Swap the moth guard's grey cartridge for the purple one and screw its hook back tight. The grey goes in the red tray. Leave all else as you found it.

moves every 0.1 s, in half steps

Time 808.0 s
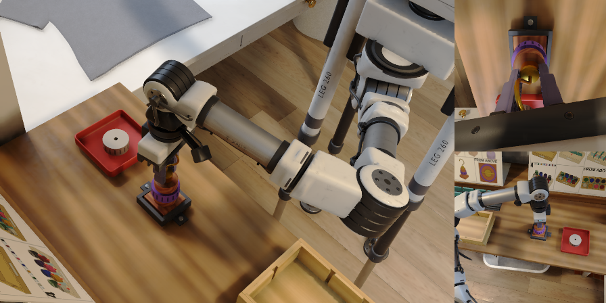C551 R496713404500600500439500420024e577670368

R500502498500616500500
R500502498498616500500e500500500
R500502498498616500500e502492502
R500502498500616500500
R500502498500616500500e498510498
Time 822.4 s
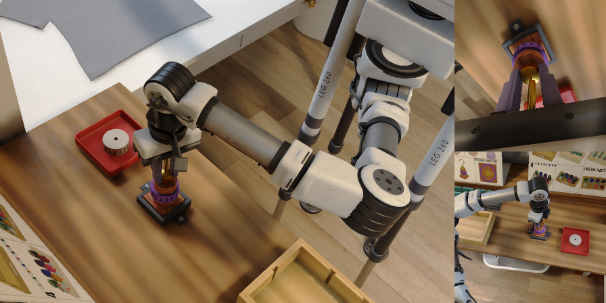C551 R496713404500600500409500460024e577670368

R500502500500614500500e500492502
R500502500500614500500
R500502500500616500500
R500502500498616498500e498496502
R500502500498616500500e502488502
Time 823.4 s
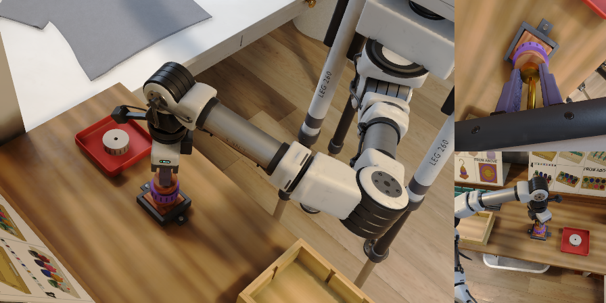C551 R496713404500600500509500600024e577671368

R500500500500568500500
R500500500498526500500
hold
hold
R500500500500500500534
hold
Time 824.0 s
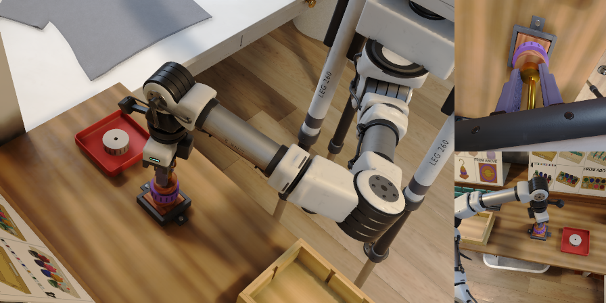C551 R496713404500600500530500595024e576673368

hold
hold
hold
hold
R500500500500492500500
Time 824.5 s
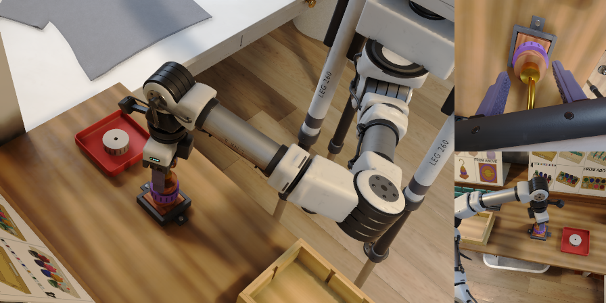C551 R496713404500600500530500595058e576673368

R500500500500454500500
R500500500500412500500
R500500498500390500500
R500500498500386502500
R500500500500384500500
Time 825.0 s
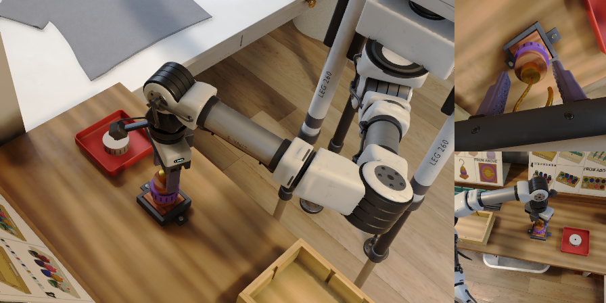C551 R496713404500600500449500586058e578668368

R500500502500384500500e507464509
R500500502500384500500
R500500500500386500500
R500500500500386502500
R500500498500384502500e504496500
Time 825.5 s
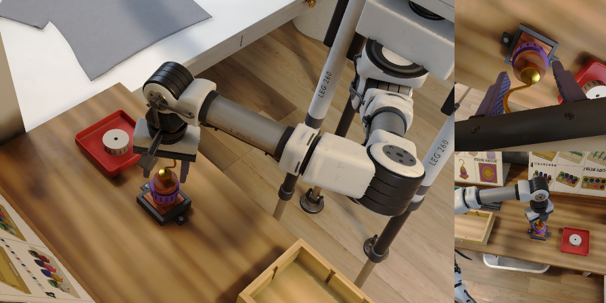C551 R496713404500600500400500509058e579659371

R502500500500384500500
R500502500502386500500e498510496
R500500500500386500500e500504498
R500500500500384500500e502498500
R500500500500384500500e500500500
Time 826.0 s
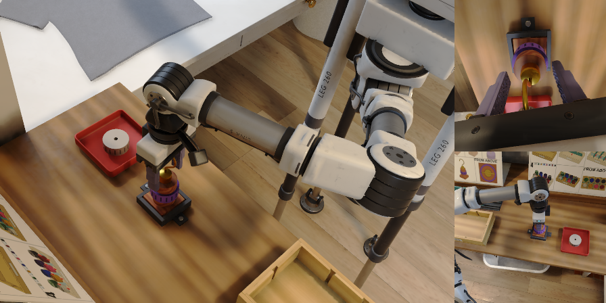C551 R496713404500600500451500413058e580660371

R500500500500384500500
R500500500500386500500e500506498
R500498500498386500500e498504500
R500500500500384500500e498508498
R500500500500384502500e498502500
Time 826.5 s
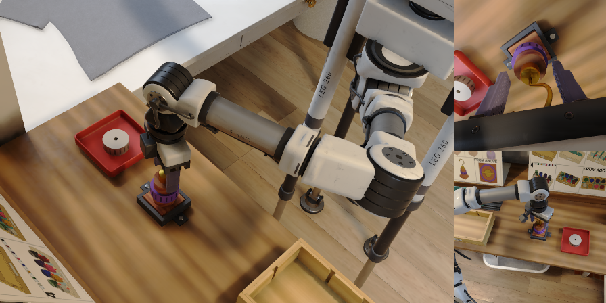C551 R496713404500600500541500409058e579660370

R500502500500384502500
R500500500500386500500e500500500
R500500500500386500500e500500500
R500500500500384500500e498504500
R500500500500384500500e500500500
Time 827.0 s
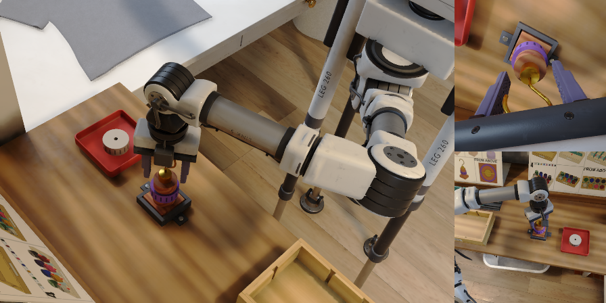C551 R496713404500600500600500501058e580660371

R500500500500386500500
R500500500500386500500e503472510
R500500500500390500482
R500500500500414500500
R500498500500444500500
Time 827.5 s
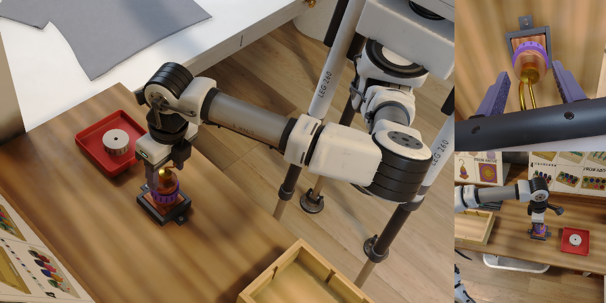C551 R496713404500600500562500579058e581654373

R500498500500472500500
hold
hold
R500500500500502500473
hold
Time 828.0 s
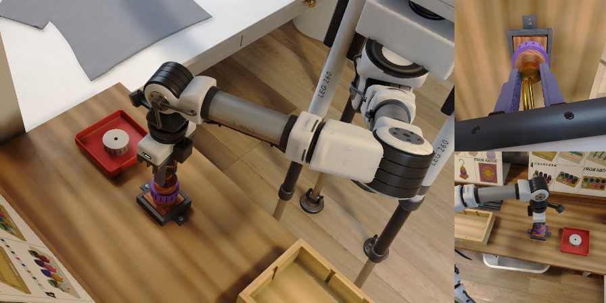C551 R496713404500600500555500583026e581652373

hold
hold
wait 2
R500502500500516500500
R500504500500536500500
R500504500500570500500
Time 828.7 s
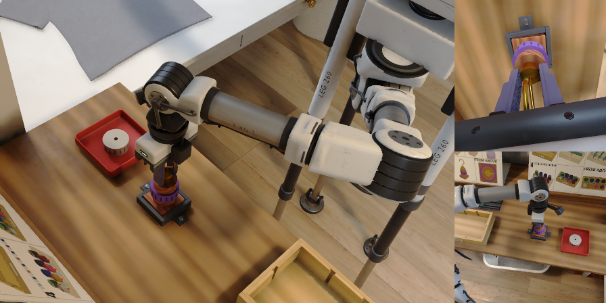C551 R496713404500600500565500576025e581653373

R500504500500598500500e494540485
R500502500500612500500
R500502500500616500500
R500502500500618500500
R500502500500616500500
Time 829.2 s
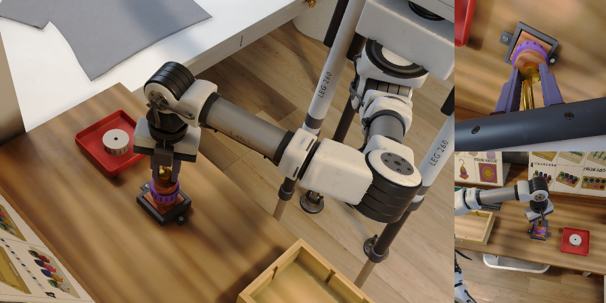C551 R496713404500600500598500479025e579662370

R500502500500616498500
R500502500500616498500
R500502500500616498500e489536493
R500502500500614500500
R500502500500614500500e500506498
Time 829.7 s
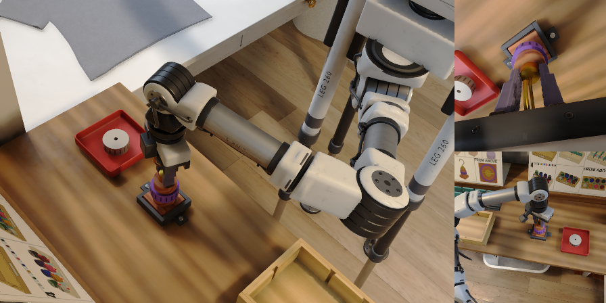C551 R496713404500600500541500409025e577671368

R502502500500616500500e504494500
R500502498500616500500
R500502498500616498500e498502500
R500502498498616498500e500492502
R502502500498616500500
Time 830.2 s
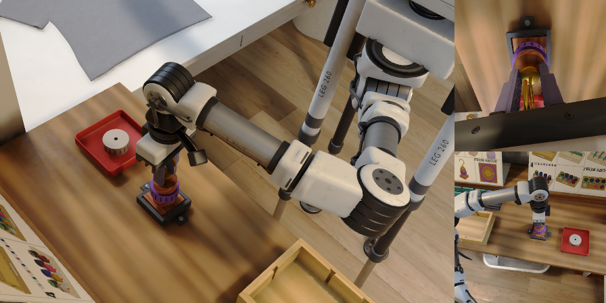C551 R496713404500600500433500426025e577670368

R500502498500614500500e502498500
R500502498500614500500e502490502
R500502498500616500500
R500502500498616500500e496514498
R500502500498616498500e500492502
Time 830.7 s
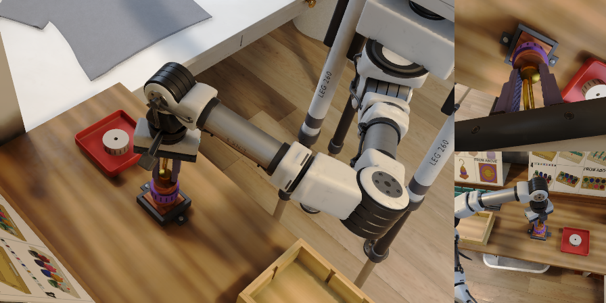C551 R496713404500600500402500521025e577671368

R500502498500614498500
R500500498500614500500e500508498
R500502498500616500500e500492502
R500502500498616500500
R500500500498606500500
